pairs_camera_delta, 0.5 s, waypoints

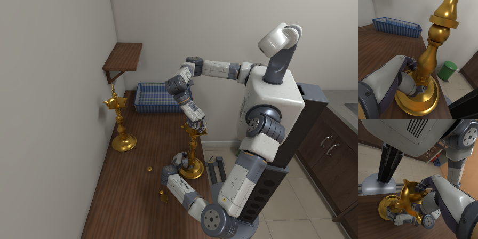R 74 36 898, -3 77 64, 83 37 -40, 34, tips 15 23 124, 24 71 126, 7 71 125, -10 40 66, -21 39 59. L 60 238 1073, 68 31 66, 30 70 -65, 41, tips 16 -17 124, 25 -77 125, 7 -70 126, -10 -43 56, -22 -42 51. Base. Camera 1721, 4 -76 -64

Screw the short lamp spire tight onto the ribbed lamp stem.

R: position x=+1 y=+0 z=+0 rotation rx=+1.9 ry=-37.5 rz=-31.2 thumb thumb_x=+0 thumb_y=+0 thumb_z=+0 index index_x=+0 index_y=+1 index_z=-1 ring ring_x=+0 ring_y=+0 ring_z=+0 little little_x=+0 little_y=+0 little_z=-1 | L: position x=+0 y=+0 z=+0 rotation rx=-0.8 ry=+0.2 rz=-0.1 grip=-15 thumb thumb_x=+7 thumb_y=-34 thumb_z=-9 index index_x=-2 index_y=+16 index_z=-3 middle middle_x=-1 middle_y=+18 middle_z=-7 ring ring_x=+0 ring_y=+1 ring_z=+0 little little_x=+1 little_y=+0 little_z=+0 | base forward=+0 left=+0 turn_left=+0.0
